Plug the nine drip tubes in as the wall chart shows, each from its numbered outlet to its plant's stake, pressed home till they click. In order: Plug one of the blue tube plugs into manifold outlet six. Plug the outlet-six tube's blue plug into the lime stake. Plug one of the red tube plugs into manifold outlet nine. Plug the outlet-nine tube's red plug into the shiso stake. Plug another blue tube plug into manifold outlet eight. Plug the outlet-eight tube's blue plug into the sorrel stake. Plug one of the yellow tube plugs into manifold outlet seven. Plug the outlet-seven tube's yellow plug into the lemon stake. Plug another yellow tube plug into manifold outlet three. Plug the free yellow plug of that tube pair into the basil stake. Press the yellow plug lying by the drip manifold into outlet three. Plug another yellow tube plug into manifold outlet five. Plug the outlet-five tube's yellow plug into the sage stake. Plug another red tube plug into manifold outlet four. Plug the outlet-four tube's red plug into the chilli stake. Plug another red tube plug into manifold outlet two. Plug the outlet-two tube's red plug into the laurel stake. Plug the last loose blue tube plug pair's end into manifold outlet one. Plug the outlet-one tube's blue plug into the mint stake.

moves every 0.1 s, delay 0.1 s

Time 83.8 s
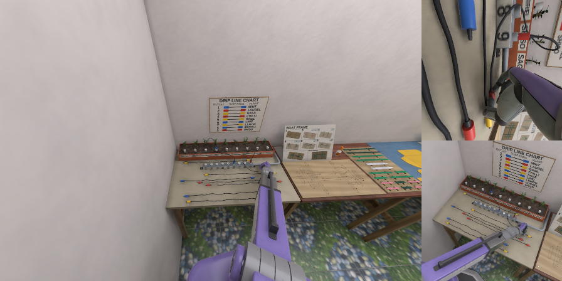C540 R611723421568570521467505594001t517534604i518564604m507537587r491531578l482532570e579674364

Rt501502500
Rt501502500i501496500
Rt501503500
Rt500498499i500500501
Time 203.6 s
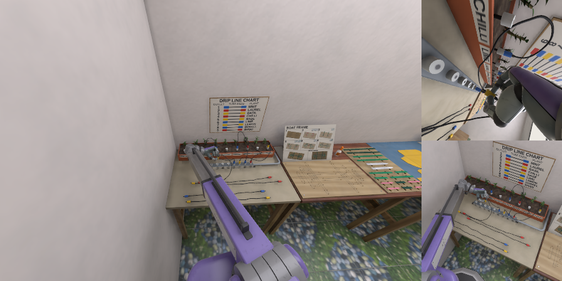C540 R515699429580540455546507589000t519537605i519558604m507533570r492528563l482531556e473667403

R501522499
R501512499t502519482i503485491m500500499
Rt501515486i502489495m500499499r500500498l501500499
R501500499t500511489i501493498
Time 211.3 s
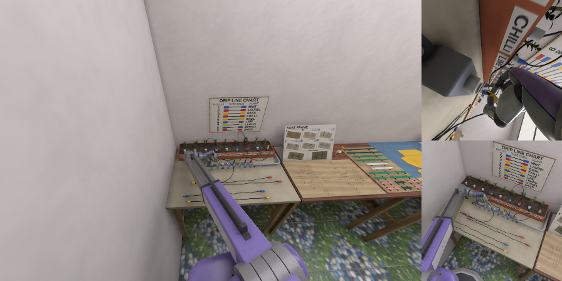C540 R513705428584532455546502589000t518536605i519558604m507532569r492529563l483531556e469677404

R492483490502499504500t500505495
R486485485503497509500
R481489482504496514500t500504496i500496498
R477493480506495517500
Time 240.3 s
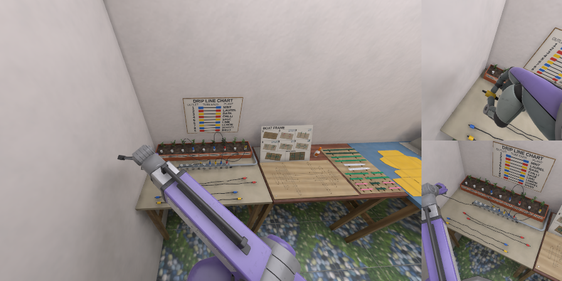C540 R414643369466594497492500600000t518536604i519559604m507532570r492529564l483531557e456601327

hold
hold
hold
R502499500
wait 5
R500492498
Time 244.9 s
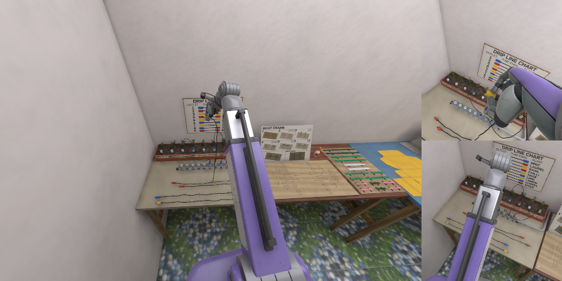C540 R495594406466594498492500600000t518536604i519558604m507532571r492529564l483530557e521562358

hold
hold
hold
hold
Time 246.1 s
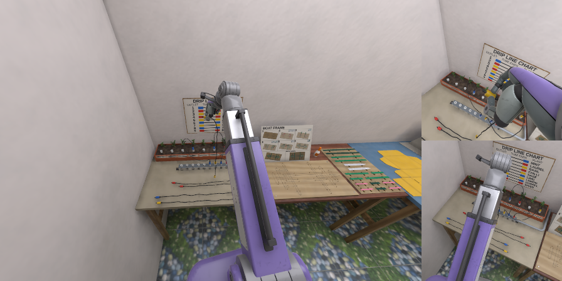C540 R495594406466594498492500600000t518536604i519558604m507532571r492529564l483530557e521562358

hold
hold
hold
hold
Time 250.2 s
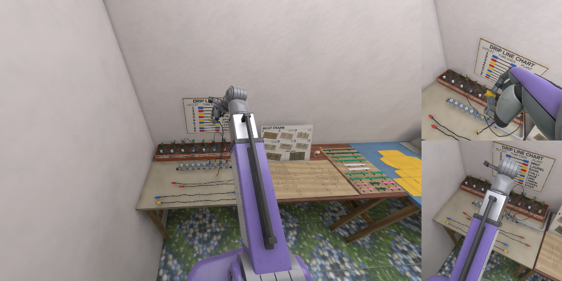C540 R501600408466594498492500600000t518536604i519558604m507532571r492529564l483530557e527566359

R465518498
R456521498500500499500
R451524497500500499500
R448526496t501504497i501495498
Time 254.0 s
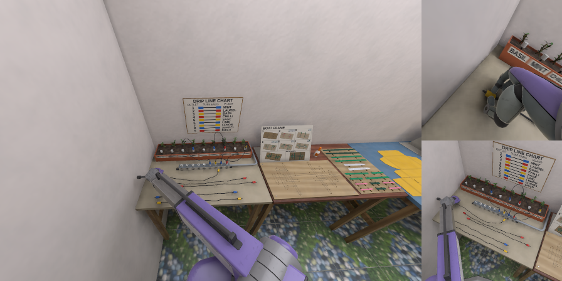C540 R397722404478598498492500600000t518536604i519558604m507532571r492529564l483531557e431667360

Rt500499500i500501500r500500499l500500499
Rr500500501l501500500
Rt499498500i499501501r500500501l500500501
Rt500498500i499502501
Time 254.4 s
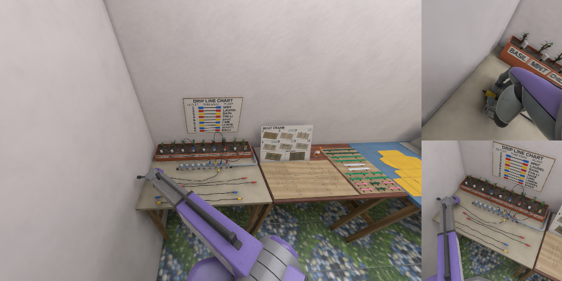C540 R397723404478598498492500600000t518536604i519559603m507532571r492529564l482531556e431667360

Rt500494500i499506501m500500501l500500501
Rt499491501i498510501m500501508r500500503l501500505
Rt500494501i499507501m500501506r500501509l501499507
Rt500498500m499503511l500500506
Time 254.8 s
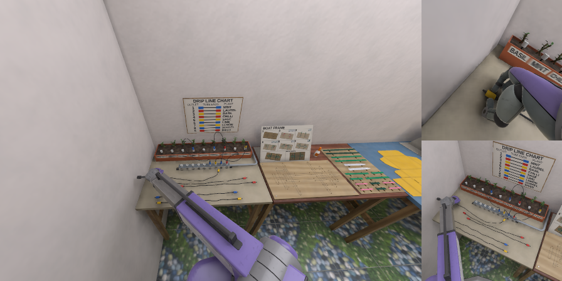C540 R397723404479598498492500600004t518530604i518565605m507532573r492528565l482531558e432667360

Ri500499500l500500506
Ri500499500m500502507r499502505l500502507
Rl500502506
Rm500501503l500501502
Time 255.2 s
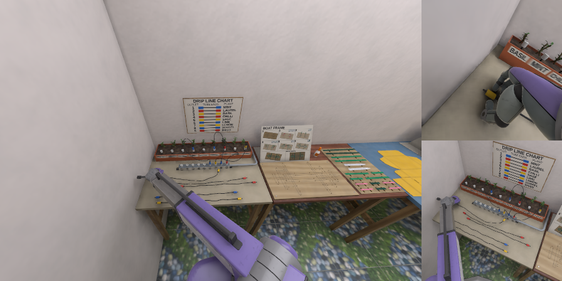C540 R397723404479598498492500600009t518527604i517568605m506535584r492530575l482531566e432667360

Rr500500501l500501502
hold
hold
R501500499499502507500
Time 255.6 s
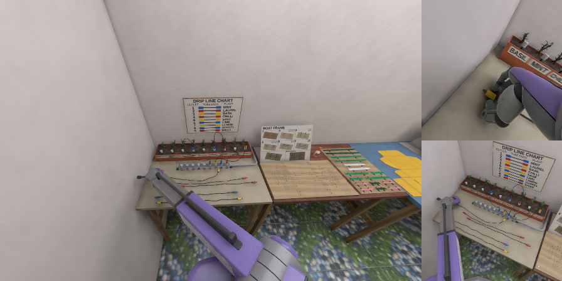C540 R397723404478598498492500600009t518528604i517568605m506536586r491531578l482532570e432667360

R501502499499504513500
R502504499499505516500
R501504500499505515500
R501504499499503510500
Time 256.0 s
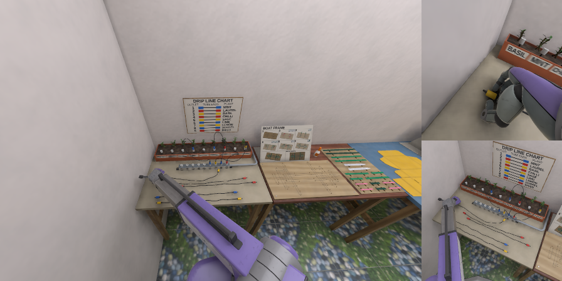C540 R397723404466594499496500600009t518528604i518568605m506536586r491531578l482532570e436669360

Rt500502500i500499501
Rt500505500i500496500
hold
hold
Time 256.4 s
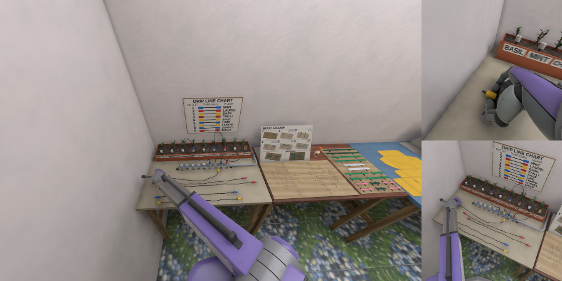C540 R396723404457590499499500600007t518529604i518566604m506536587r491531578l482532570e438671360

Ri500496500
Rt499502500
Ri500496500
Rt499503501i500496500
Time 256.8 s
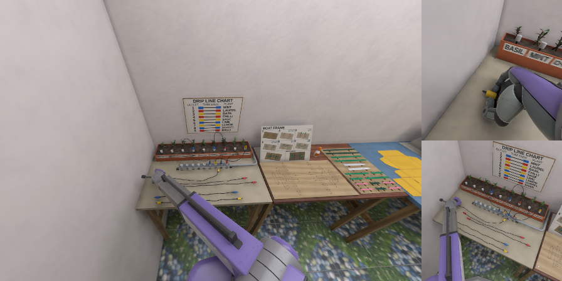C540 R396722406457590499499501600001t518533603i519561604m506536587r491531578l482532570e438670362

Rt499504501i500499501
Rt500504499i501497499r500500499
Rt501512494i503489493m500499497r500499496l501500498
Rt502519488i504482486m500498496l501499496
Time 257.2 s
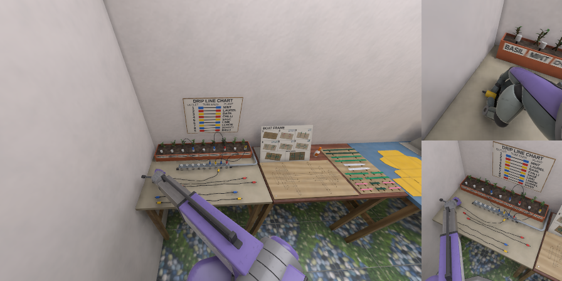C540 R396722406457590499499501600000t518534604i519560604m506536587r491531578l482532570e438670362

Rt502521487i503480484m500498496r500499496l502499496
Rt502523485i501480485m500498496r500499496l502500496
Ri503481487m500498496r500499496l502500496
Ri504482487m500499496r500499496l501499496
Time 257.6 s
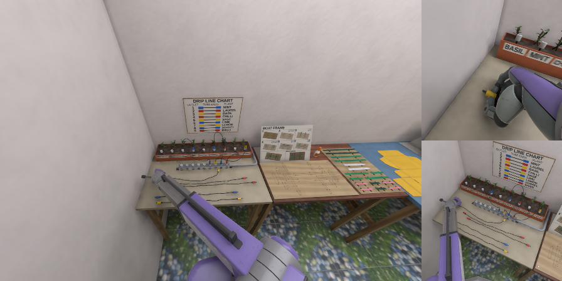C540 R396722406457590499499501600000t519535603i520557602m506534582r492530574l483531565e438670362

Rm500499496r500499496l500499496
Ri504481486m501499496r500499496l500499496
Rm501499496r500499496l500500497
R501501501t502519486i504484489m500499496r500499496
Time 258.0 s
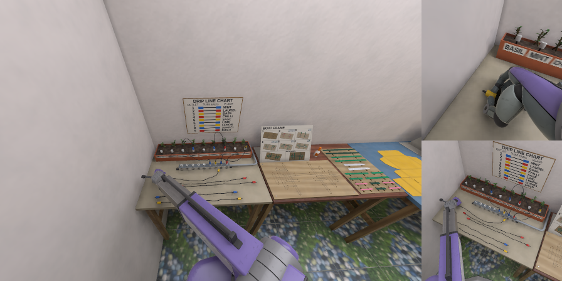C540 R396722406457590499499501600000t519536604i519557603m507532577r492529570l483530560e438670362

R501498501t502516489i503486492m500500496r500500496l500501498
R501494500t501514490i503488493
R501490499t500513491i502489493m500501498r500500497
R501485498t500509493i502492495m500501497r500500497
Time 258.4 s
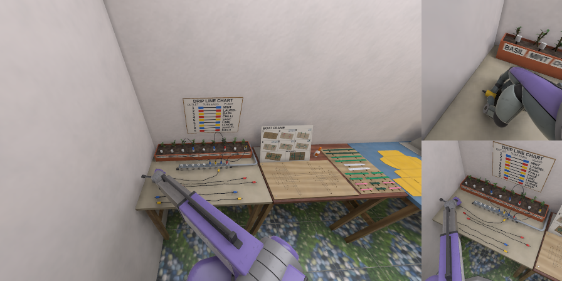C540 R397723404458591499499501600000t519536604i519558604m507532572r492528566l483531556e438670360

R501481497t500504496i501496498
R502476496500498500500i498495498r500501498
R503472494500495500500t500504497
R504465493500492500500
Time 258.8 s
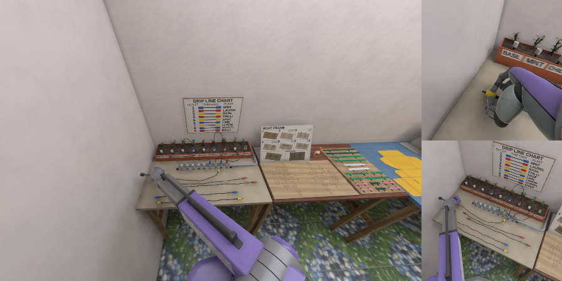C540 R397716403458591498498501600000t518537604i520560605m507533570r492528564l483531556e439665358

R504457490500489500500t500503498l501500501
R505450488500487500500m500500501
R506447486500485500500t500504497l501500502
R507445486500485501500t500505497i501493496
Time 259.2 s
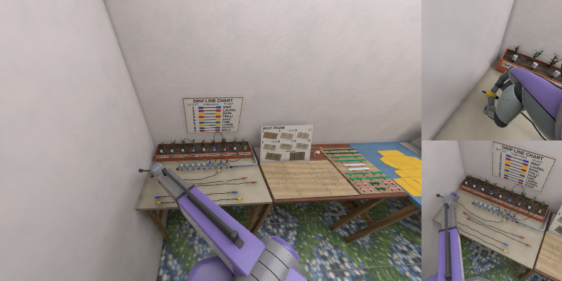C540 R398701399459591493485501599000t518536604i519559605m507533570r492529564l483531556e443651358

R506444486500485501500t501506496i502492495l500500501
R506442485500485501500t501507496i502491495
R506442485499484500500t501508495i502491494
R506442486499484500500t501509495i502490494m500500499
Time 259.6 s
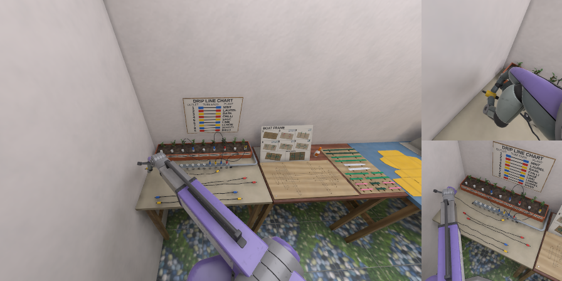C540 R400680393460591486466500594000t518536604i519559604m507533570r492529564l483531556e450633357

R506443487499484500500
R505444488500485501500
R505448490500486501500
R504454492499488500500
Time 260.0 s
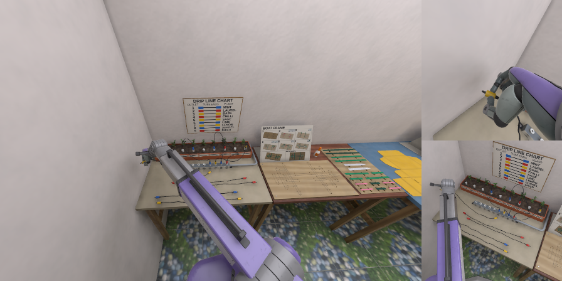C540 R402655387465591477445500584000t519536604i521558604m507533570r492529564l483531556e455611358

R503462494499490500500
R502470496499493500500
R501477498
R501484500t501507495i499494496
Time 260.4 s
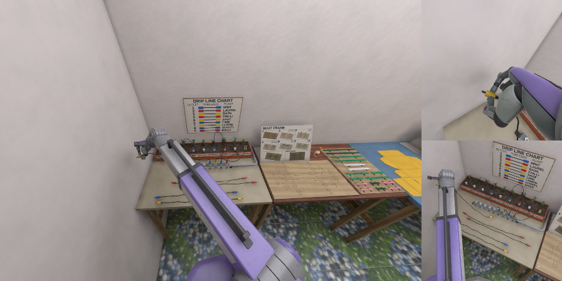C540 R403643385468591473436500577000t519536604i521558604m507533570r492529564l483531556e455602360

R501491500500499500500t500504497i498496498
Ri499496498m500500501
Rl501500502
Rr500500499
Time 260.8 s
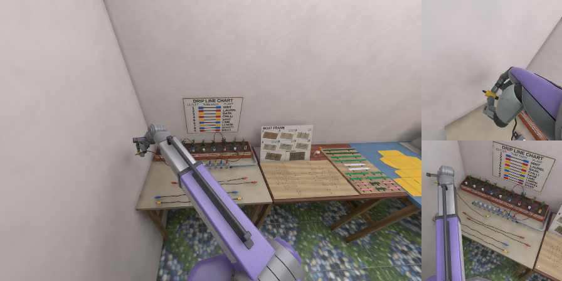C540 R403639385468591472435500576000t519536604i519559604m507532570r492529564l483531556e455599361

hold
hold
hold
hold
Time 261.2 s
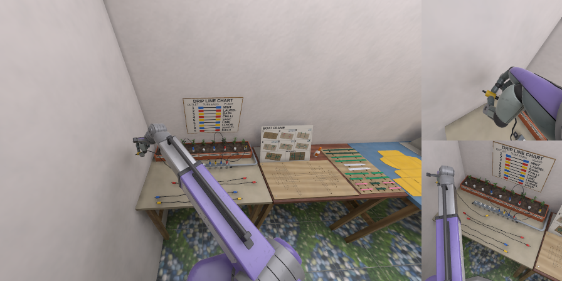C540 R403639385468591472435500576000t519536604i519559604m507532570r492529564l483531557e455599361

R501502508504499497500
R500504518509498493500
R499507527513497489500
R499508531515496487500m500500501
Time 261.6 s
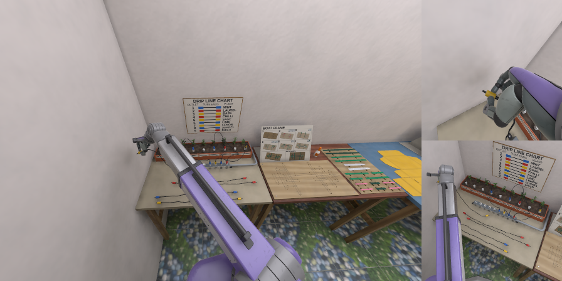C540 R403640390474594478433499575000t519536604i519559604m507532570r492529564l483531557e454599362

R499510532516495487500t500505497i501494497
R499511533517495486500t500506496i501493496m500500499l500500501
R499512532517495486500t501507496i502492496m500500499
R499513532518495486500t501508495i502491495
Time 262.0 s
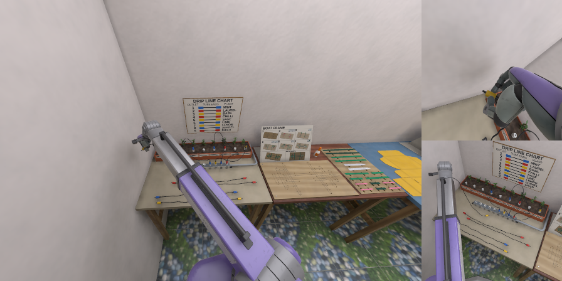C540 R403645403492600497428496570000t519536604i519559604m507532570r492529564l483531557e446600368

R499514532518496487500t501509494i502490494l501500500
R499514531517496487500
R499516531517496486500
R499517530517495486500i502491495
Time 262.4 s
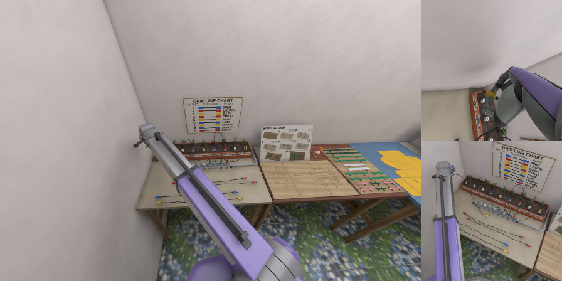C540 R403651417510598520424495564000t519536604i519559604m507532570r492529564l483531557e439604372

R499517530518495486500
R499518530518495486500
R499519529517495487500
R500521529517495486500
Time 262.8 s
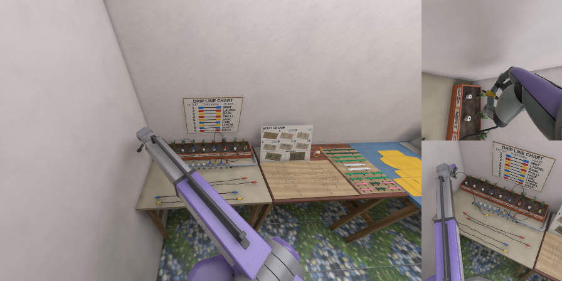C540 R402658429525587541419496558000t519536604i519559604m507532570r492529564l483531557e432613376

R500522529517495486500
R500523529518495486500
R500524528517495487500
R500525527517495487500
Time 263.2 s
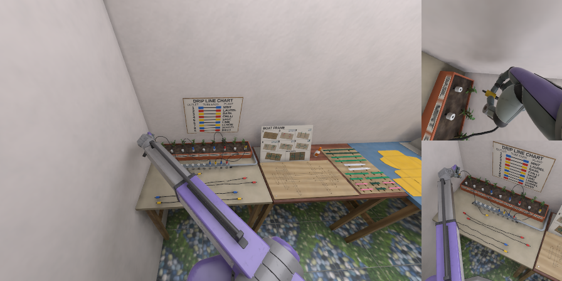C540 R402666442537570561415499552000t519536604i520559604m507532570r492529564l483531557e427625380

R500527525517496487500
R500529523517496487500
R501530518515496489500
R501529513512496491500
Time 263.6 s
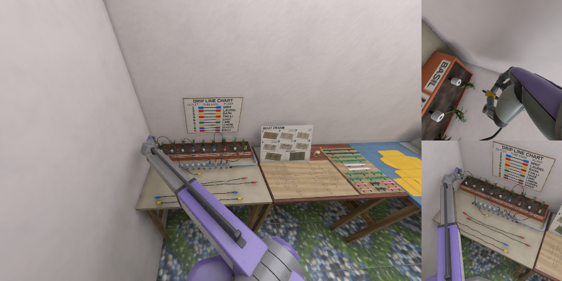C540 R402676452543548576412504548000t519536604i520559604m507532570r492529564l483531557e423641384

R502519507507498495500
Rt500506496i501493496
Rt499504498i500496498
R501499499
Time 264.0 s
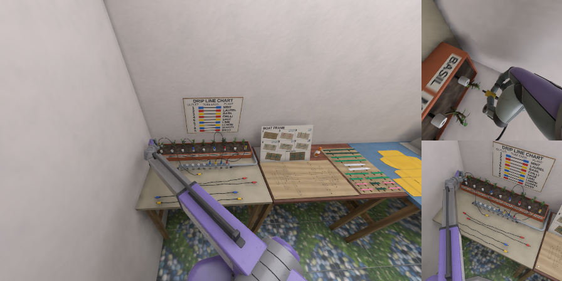C540 R402682455544539581411506546000t519536604i519559604m507532570r492529564l483531557e422653385

Rm500500501l501500501
hold
R501502499t501506496i502492496m500500502r499501500l501500502
R502509499t501510494i502489494
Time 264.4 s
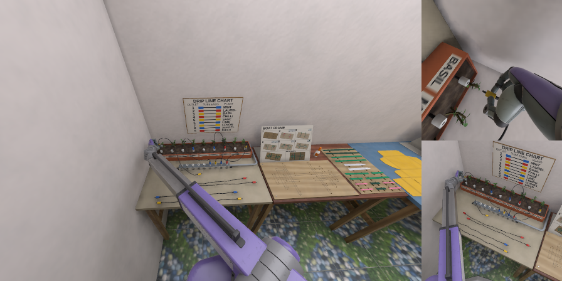C540 R402683455544539581411506546000t518536604i519559604m507532571r492529564l483531557e422653385

R501514499i502489493m500501500r499500499l500500501
R501516499t501511493i502489493m500500499
R501513499r500500498
R501511499m500500499l501500500
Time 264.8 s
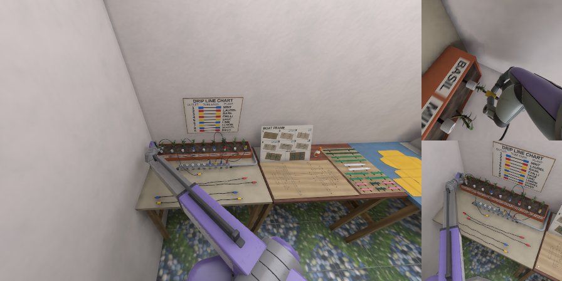C540 R402688455544539581411506546000t519536604i519558604m507533571r492529565l483531557e422657385

R501507500
R501504500
hold
hold
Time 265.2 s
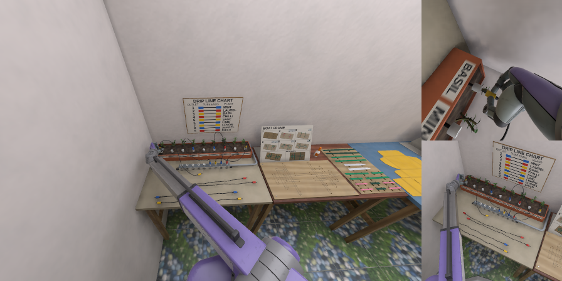C540 R402691455544539581411506546000t519536604i519558604m507533570r492529564l483531557e422661385

hold
R501498499
hold
R501497498
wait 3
R501499499500493498500
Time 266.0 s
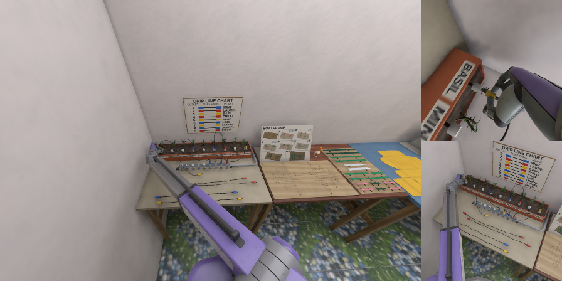C540 R402691455544539581411506546000t519536604i519558604m507533570r492529564l483531557e422660385

R502499499499485497500
R503500499499481496500t500513492i502488494
R502499499499481497500t501515490i503486492
R501501499500487498500t501517488i502484490
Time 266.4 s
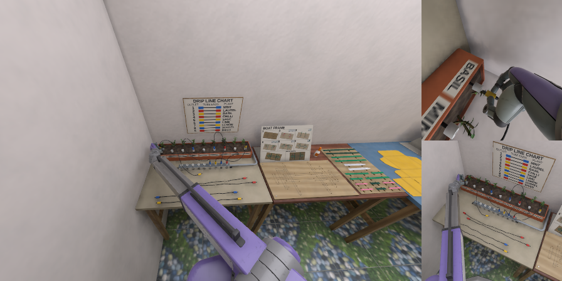C540 R402691455533538586406509532000t519536604i520558604m507533570r492529564l483531557e428660386

R502502500t502520485i501483487
R501504500t502519486i503484489l501500500
R501505500t501515490i502488493m500499499r500499498l501500499
Rt501512492i501491495
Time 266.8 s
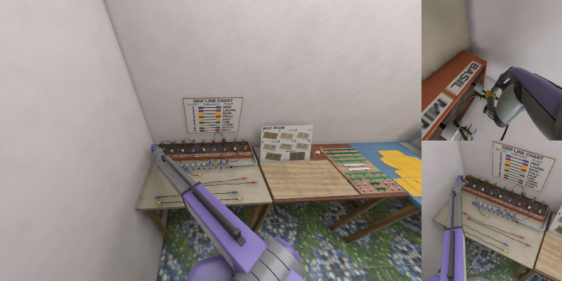C540 R401692455524538590403511521000t518536604i519557603m507533570r492529564l483531557e432661387

Rt502514490i502489493m500500499
Rt502516488i503486491r499500499l500500501
Rt503518486i504484489m500501500
Rt503520484i504482487
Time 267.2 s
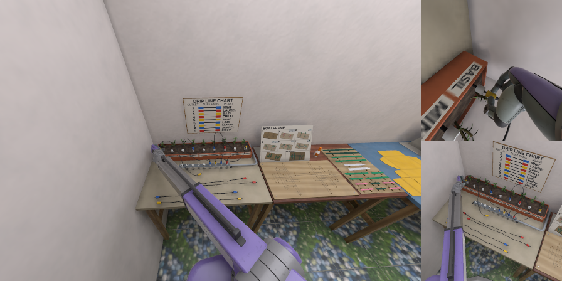C540 R401693455523538590403511521000t518537604i519558604m507532569r492528563l483531556e432662387

Rt503522482i504481486
Rt503523481i505480485r500501499
hold
hold
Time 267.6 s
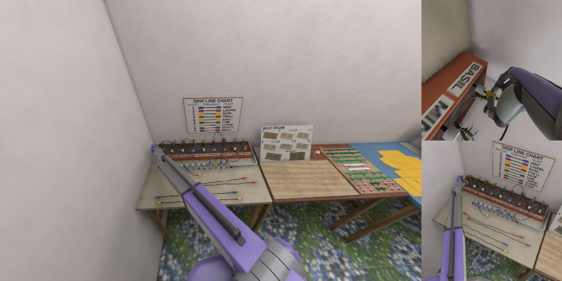C540 R401693455523538590403511521000t518537604i519558603m507533570r492528563l482531556e432662387

hold
R502503500
R502505500
R502506500
R502507501
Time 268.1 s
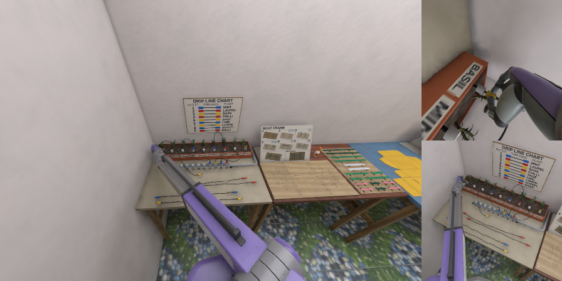C540 R401694455523538590403511521000t518537604i519558603m507533570r492529563l482531556e432662387

hold
Rt504523480i504481486
hold
hold
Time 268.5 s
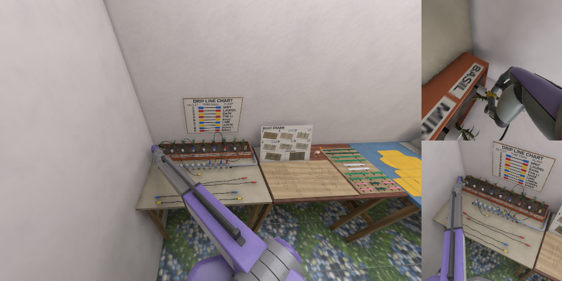C540 R400693458523538590403511520000t517537604i519558603m507533570r492529563l482531556e431662390

R503506501
R504507501
R504508501
R503507501
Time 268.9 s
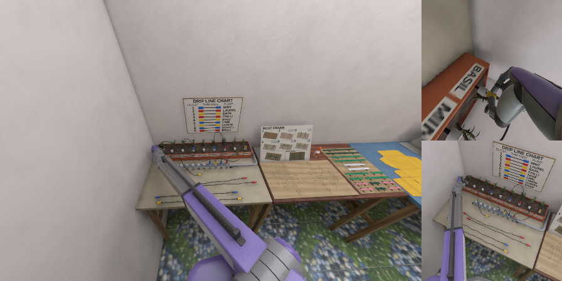C540 R400694457523538590403511520000t517537604i519558604m507533570r492529563l482531556e431662390

R503507501
hold
hold
R503502502t505522483i505479483
